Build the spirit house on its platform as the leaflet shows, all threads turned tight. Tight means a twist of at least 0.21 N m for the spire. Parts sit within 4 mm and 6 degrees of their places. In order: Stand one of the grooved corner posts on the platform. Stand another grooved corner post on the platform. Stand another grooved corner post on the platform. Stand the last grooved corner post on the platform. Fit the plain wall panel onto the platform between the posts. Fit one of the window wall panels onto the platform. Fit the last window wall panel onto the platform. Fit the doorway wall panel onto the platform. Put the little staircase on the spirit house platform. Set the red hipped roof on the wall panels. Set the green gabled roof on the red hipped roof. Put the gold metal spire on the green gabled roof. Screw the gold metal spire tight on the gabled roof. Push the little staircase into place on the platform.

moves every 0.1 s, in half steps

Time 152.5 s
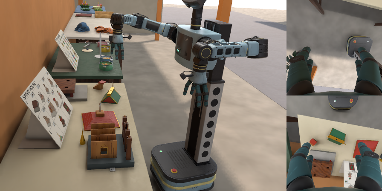C524 R470617666500600500533500405112t519434631i519566631m481566631r481434631e499573736 L570625532500600500467500595112t519566631i519434631m481434631r481566631e642569561

R501500503 L501498503
B502501501
B507502505
B515504511
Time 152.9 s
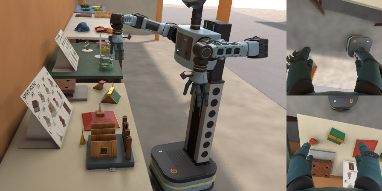C524 R469616664500600500534500406112t519434631i519566631m481566631r481434631e498573735 L571624531500600500467500594112t519566631i519434631m481434631r481566631e641570560

B524506517
B531509523
B538511528
B544514532
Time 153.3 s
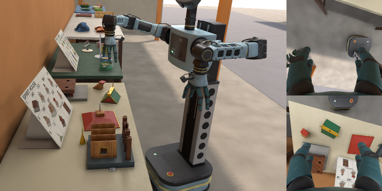C524 R458617647500600500540500408112t519434631i519566631m481566631r481434631e484573722 L569624521500600500460500592112t519566631i519434631m481434631r481566631e638570555

B550515535
R502498501 B554517539
B557518542
B560519544
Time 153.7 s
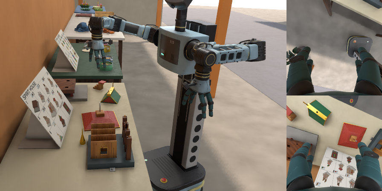C524 R443617617500600500550500413112t519434631i519566631m481566631r481434631e462573695 L568625504500600500450500587112t519566631i519434631m481434631r481566631e633570546

B562519545
B563520546
B563520546
B561519544
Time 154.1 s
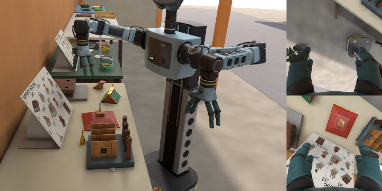C524 R431617580500600500561500421112t519434631i519566631m481566631r481434631e439573660 L569625484500600500439500579112t519566631i519434631m481434631r481566631e629570535

B559518543
B555517540
B551515537
B546514533
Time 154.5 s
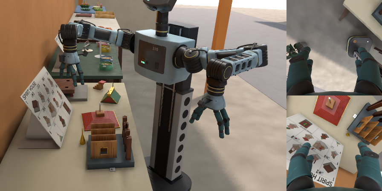C524 R425617547500600500569500428112t519434631i519566631m481566631r481434631e423573627 L572625468500600500431500572112t519566631i519434631m481434631r481566631e626569525

B540512529
B533510524
B526507519
B519505514
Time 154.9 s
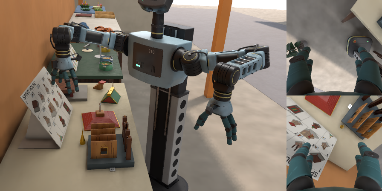C524 R423617528500600500574500433112t519434631i519566631m481566631r481434631e415573606 L575625459500600500426500567112t519566631i519434631m481434631r481566631e624569519

B510503508
hold
hold
hold
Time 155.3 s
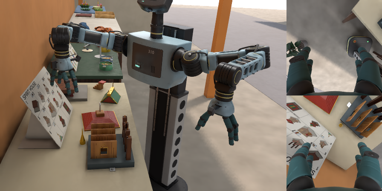C524 R423616526500600500575500433112t519434631i519566631m481566631r481434631e414573602 L576624458500600500426500567112t519566631i519434631m481434631r481566631e624569518

hold
hold
hold
hold
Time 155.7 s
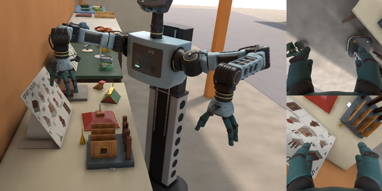C524 R423617526500600500575500433112t519434631i519566631m481566631r481434631e414573602 L576625458500600500426500567112t519566631i519434631m481434631r481566631e624570517

hold
hold
hold
hold
E493501
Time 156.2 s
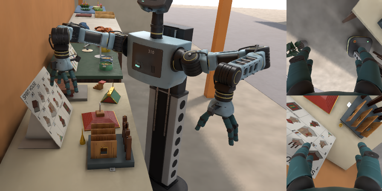C524 R423617526500600500575500433112t519434631i519566631m481566631r481434631e414573602 L576625458500600500426500567112t519566631i519434631m481434631r481566631e624570517

E471503
E439507
E405511
E383514
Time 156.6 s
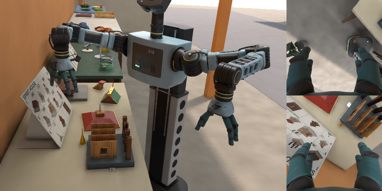C524 R423616526500600500575500433112t519434631i519566631m481566631r481434631e414573602 L576625458500600500426500567112t519566631i519434631m481434631r481566631e624569517

E377515
E390513
E420510
hold
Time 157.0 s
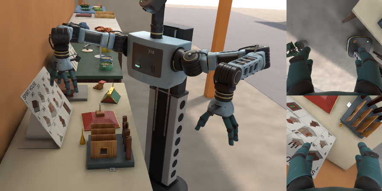C524 R423616526500600500575500433112t519434631i519566631m481566631r481434631e414573602 L576625458500600500426500567112t519566631i519434631m481434631r481566631e624570517

hold
hold
hold
hold
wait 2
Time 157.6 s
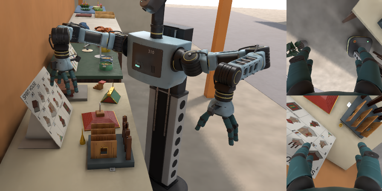C524 R423616526500600500575500433112t519434631i519566631m481566631r481434631e414573602 L576625458500600500426500567112t519566631i519434631m481434631r481566631e624570517

R515506506500498500500t500512500i500488500m500488500r500512500
R531514507500494500500
R559526510500486500500t500511500i500489500m500489500r500511500
R582536511500476500500t500510499i500490499m500490499r500510499
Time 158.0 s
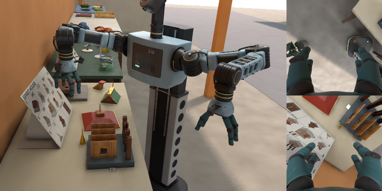C524 R428619527500600500577500436091t519447631i519554632m481554632r481446632e414573602 L576625458500600500426500567112t519566631i519434631m481434631r481566631e624570517

R608548513500464500500t500511500i500490500m500490500r500510500
R628556515500452500500t500511500i500489500m500489500r500511500
R642562516500444498500t500512500i500489500m500489500r500511500e513518462
R646564517500438498500t500512500i500489500m500489500r500511500e516518457
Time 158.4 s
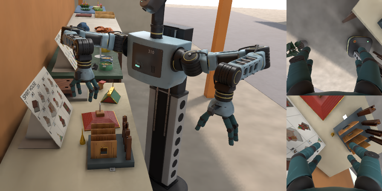C524 R448628528499600500591501458065t519461631i519542631m481542631r481458631e415576598 L576625458500600500426500567112t519566631i519434631m481434631r481566631e624570517

R648568518500434498500t500512500i500489500m500489500r500511500e526520442
R650566518500432498500t500512500i500489500m500489500r500511500e531524435
R650564518500436498500t500505500i500488500m500488500r500512500e539526429
R648560518500440498500t500506500i500493500m500493500r500507500e546526426
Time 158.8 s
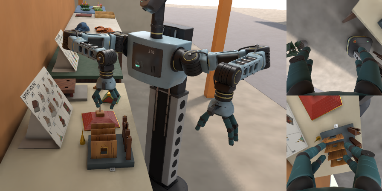C524 R471638531499600500600501492041t519472631i519529632m481529632r481471632e419579589 L576625458500600500426500567112t519566631i519434631m481434631r481566631e624569517

R634554517499450498500i500494500m500494500r500506500e554524426
R616546514499460498500t500505499i500494499m500494499r500506499
R586540512499474498500t500512496i500481494m500481494r500519494
R557534509500484498500t500501500i500498500m500498500r500502500
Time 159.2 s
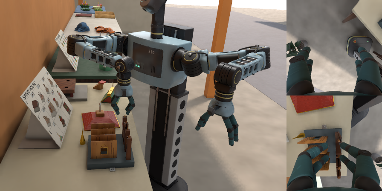C524 R489646532499600500599501513021t519481629i519518629m481518629r481482629e427583578 L576625458500600500426500567112t519566631i519434631m481434631r481566631e624570517

R531524507t500497501
Rt500494502
Ri500504501m500504501r500496501
hold
hold
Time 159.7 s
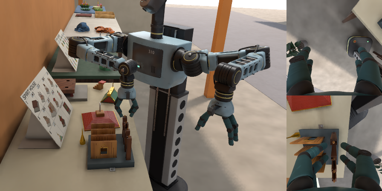C524 R492648533500600501599500516031t519476631i519524631m481524631r481476631e429584576 L576625458500600500426500567112t519566631i519434631m481434631r481566631e624570517

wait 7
R499498504
hold
hold
hold
R500512502498500500500
R500524502
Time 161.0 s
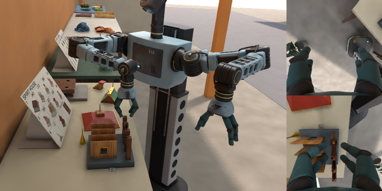C524 R492649533500600500599500516031t519476631i519524631m481524631r481476631e429584576 L576625458500600500426500567112t519566631i519434631m481434631r481566631e624570517

R500540502
R500548500
R500548500
R500542500t500506500i500494500m500494500r500506500
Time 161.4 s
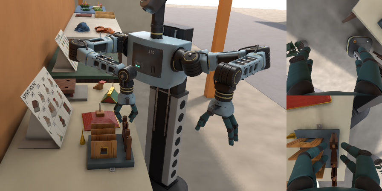C524 R492656533500600500599500516031t519476631i519524631m481524631r481476631e429588576 L576625458500600500426500567112t519566631i519434631m481434631r481566631e624570517

R498526501t500512500i500488500m500488500r500512500
Rt500512500i500488500m500488500r500512500
R499504504t500508497i500486495m500486495r500514495
Rt500518491i500471484m500473485r500527485
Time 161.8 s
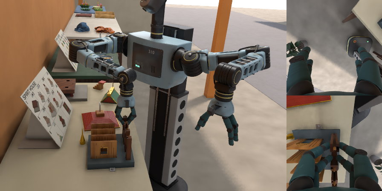C524 R491659533500600500599500516015t519485631i519516631m481509629r481491629e429590575 L576625458500600500426500567112t519566631i519434631m481434631r481566631e624570517

Rt500528483i500458469m500463472r500537472
R500496502t500529482i500459469
R500480502t500529482i500458467m500468474r500531474
R500460502r500532474
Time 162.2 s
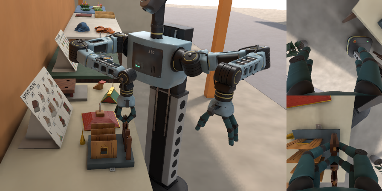C524 R492658533500600500599500516012t519486630i519514631m481505627r481495627e429589575 L576625458500600500426500567112t519566631i519434631m481434631r481566631e624570517

R497440503
R492426506500502500500e494462507
R470422516500516500500e478458526
R444420528500532500500e460458548
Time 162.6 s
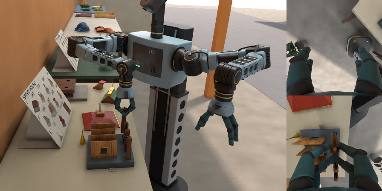C524 R489647534500600499599500512012t519486629i519514631m481505627r481495627e428584577 L576625458500600500426500567112t519566631i519434631m481434631r481566631e624569517

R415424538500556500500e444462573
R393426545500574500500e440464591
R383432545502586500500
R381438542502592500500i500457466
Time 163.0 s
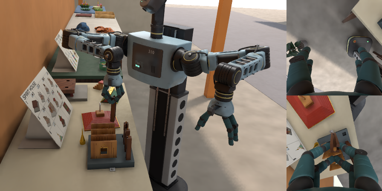C524 R473635540500600499596499474012t519487629i519514631m481505627r481495627e418579591 L576625458500600500426500567112t519566631i519434631m481434631r481566631e624570517

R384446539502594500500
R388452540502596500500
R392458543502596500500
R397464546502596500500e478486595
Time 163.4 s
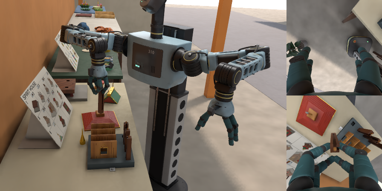C524 R456628546501600499571499430011t519487629i519514631m481505627r481495627e412576607 L576625458500600500426500567112t519566631i519434631m481434631r481566631e624570517

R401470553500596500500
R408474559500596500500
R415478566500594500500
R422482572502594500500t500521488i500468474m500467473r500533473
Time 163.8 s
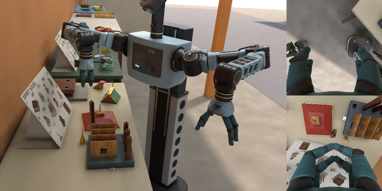C524 R441623554501600499527499404000t519494626i519504626m481505627r481495627e409575622 L576625458500600500426500567112t519566631i519434631m481434631r481566631e624570517

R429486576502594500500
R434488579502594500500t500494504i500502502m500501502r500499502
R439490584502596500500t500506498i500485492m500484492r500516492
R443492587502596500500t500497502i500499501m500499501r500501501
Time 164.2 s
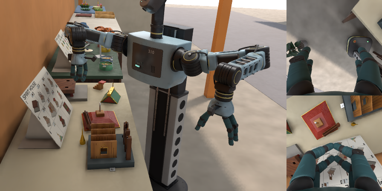C524 R431621566501600499476499403000t519492628i519504627m481506628r481495628e410578638 L576625458500600500426500567112t519566631i519434631m481434631r481566631e624570517

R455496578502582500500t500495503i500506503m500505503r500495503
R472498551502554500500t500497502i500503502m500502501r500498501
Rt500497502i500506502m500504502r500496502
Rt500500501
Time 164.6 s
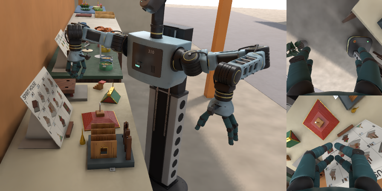C524 R426621574501600499448500414004t519488631i519509630m481509630r481491630e413580649 L576624458500600500426500567112t519566631i519434631m481434631r481566631e624570517

hold
hold
hold
R500512500500492500500t500492500i500508501m500509500r500491500
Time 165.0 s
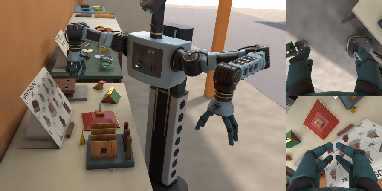C524 R426621574500600500448500415006t519489631i519511631m481511631r481489631e413580649 L576625458500600500426500567112t519566631i519434631m481434631r481566631e624570517

R499526496500484500500t500487500i500514501m500514500r500486500
R498542489500466500500t500488500
R497552487500452500500i500508500
R497558485500434500500
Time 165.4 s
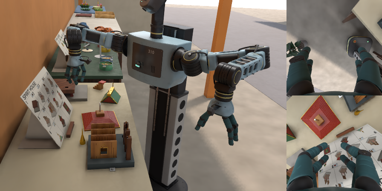C524 R425628572501600500464500407032t519476631i519524632m481524631r481476631e412581647 L576625458500600500426500567112t519566631i519434631m481434631r481566631e624570517

R498562483500422500500
R498564483498414501500
R498562483498412501500
R497560485498412500500
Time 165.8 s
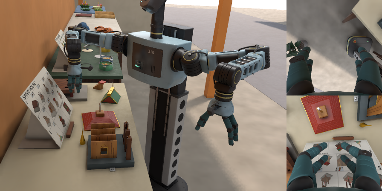C524 R425638569500600500510500400033t519476631i519524631m481524631r481476631e411584645 L576625458500600500426500567112t519566631i519434631m481434631r481566631e624570517

R497558485500410500500e494512480
R497558485500410500500e494510480
R497556485500410500500e494508480
R497556485498410500500e494512480
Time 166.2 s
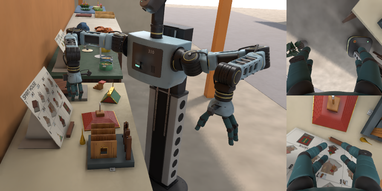C524 R424647567500600501556500417033t519476631i519524631m481524631r481476631e410586642 L576625458500600500426500567112t519566631i519434631m481434631r481566631e624570517

R497556485498410500500e494512480
R497558485498410500500
R498558483498410501500
R498562483498410500500
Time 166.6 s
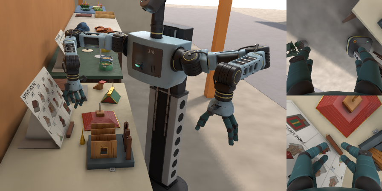C524 R424656564500600500588500453033t519476631i519524631m481524631r481476631e409588638 L576625458500600500426500567112t519566631i519434631m481434631r481566631e624569517

R496564481500412502500
R496564483500420500500
R498560483500430502500
R496554489498448500500
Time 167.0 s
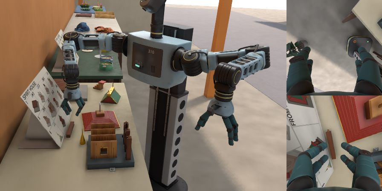C524 R423667561500600501600500495033t519476631i519524631m481524631r481476631e409592634 L576625458500600500426500567112t519566631i519434631m481434631r481566631e624569517

R499546494498466500500
R499530498498482500500
hold
hold
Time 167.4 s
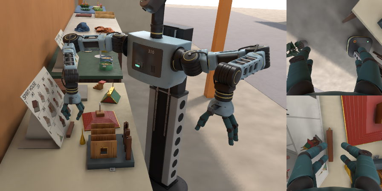C524 R423671560501600500600499506033t519476631i519524631m481524631r481476631e409594632 L576625458500600500426500567112t519566631i519434631m481434631r481566631e624569517

hold
hold
R499506506500500508500
R496516509498500516500
R492526515499500522500e499498496
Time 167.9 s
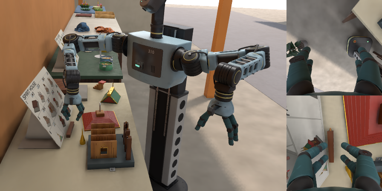C524 R422673560496600500600504506033t519476631i519524631m481524631r481476631e409594632 L576625458500600500426500567112t519566631i519434631m481434631r481566631e624569517

R490532518498500526500e500506500
R489536520498500526500e500508498
R489540520498500524500e501512496
R492542517498500518500
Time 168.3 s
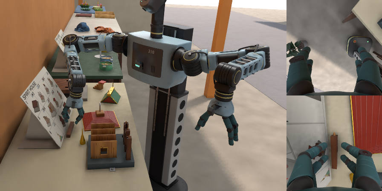C524 R420679563482598499598518506033t519476631i519524631m481524631r481476631e409595631 L576625458500600500426500567112t519566631i519434631m481434631r481566631e624569517

R496544509
R497540505
R500534502
R501522502
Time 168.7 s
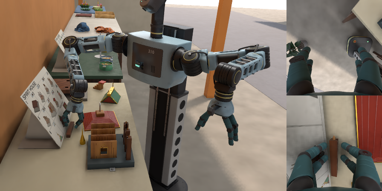C524 R420685564479598499598521506033t519476631i519524631m481524631r481476631e409598630 L576625458500600500426500567112t519566631i519434631m481434631r481566631e624569517

hold
hold
hold
R500500502t500507500i500493500m500494500r500506500
Rt500513500i500487500m500488500r500512500
